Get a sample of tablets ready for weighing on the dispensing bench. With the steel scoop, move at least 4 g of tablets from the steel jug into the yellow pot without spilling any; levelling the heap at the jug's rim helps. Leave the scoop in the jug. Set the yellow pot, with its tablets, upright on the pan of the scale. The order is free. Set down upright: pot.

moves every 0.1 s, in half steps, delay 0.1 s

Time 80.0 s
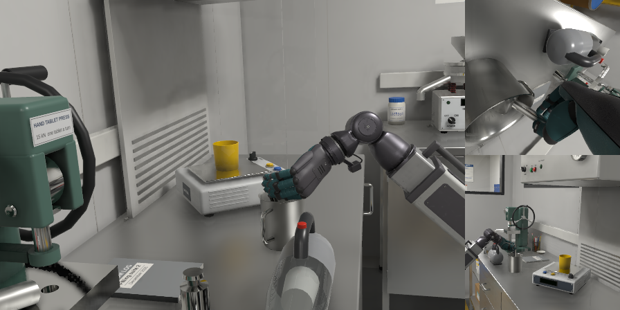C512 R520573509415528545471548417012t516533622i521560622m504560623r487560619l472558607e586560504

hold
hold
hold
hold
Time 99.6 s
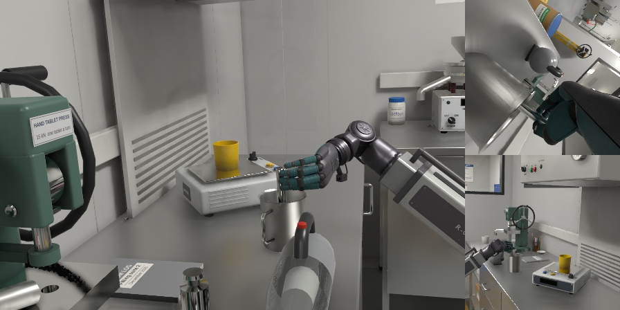C512 R527571512401515494509517402013t515533622i521561622m504561623r487560620l472560608e590570531

Rt503523491i499489497m500492498l500498500
Ri499488497
Rm500492497
Rr500496499
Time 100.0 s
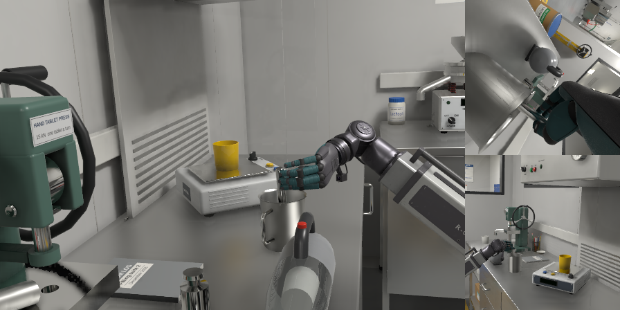C512 R527571512401515494509517402012t515533622i521560622m504560623r488559620l472558608e590570531

Ri500490497m500494497
Rt502522491i500491497
hold
Rt502521492i499492498
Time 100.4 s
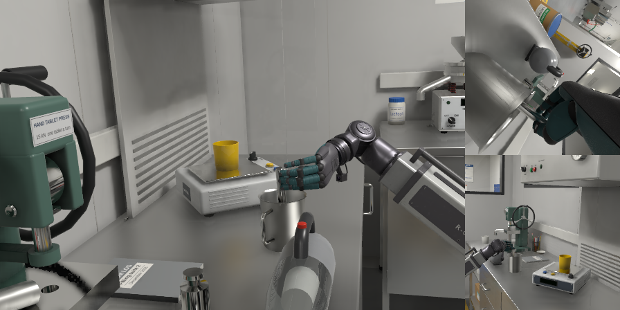C512 R527571512401515494509517402012t515533622i521559622m503560623r487559620l472558608e590570531

hold
hold
hold
hold
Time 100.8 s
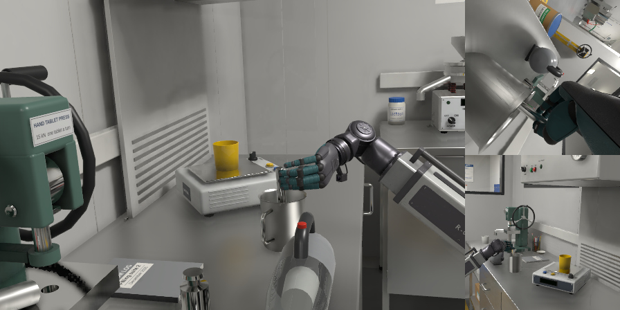C512 R527571512401515494508517402012t515533622i521559622m503560623r487559620l472558608e590570531

hold
hold
hold
hold
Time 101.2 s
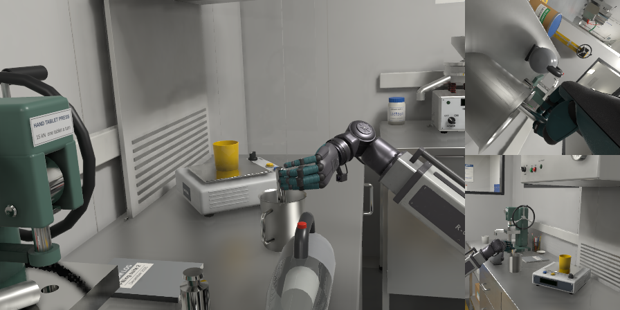C512 R527571512401515494508517402012t515533622i521559622m503560623r487559620l472558608e590570531

hold
hold
hold
hold
